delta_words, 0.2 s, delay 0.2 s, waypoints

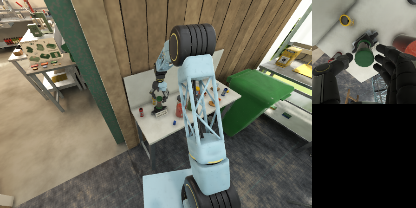R 28 697 755, 0 100 0, 98 0 -21, 59, tips 0 -42 175, 30 40 178, 0 40 178, -30 40 178. Camera 877, 0 72 70, 100 0 0

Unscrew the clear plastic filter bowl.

R left 2 away 2 cw 44 close 2t500501501i500497500m500498500r500498500
